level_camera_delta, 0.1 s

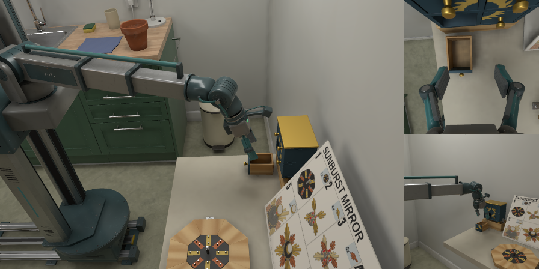R 100 677 759, 37 93 -3, -8 0 -100, 72. Camera 1619, -6 62 78, 100 9 0

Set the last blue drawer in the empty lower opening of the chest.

R481529527500502500503
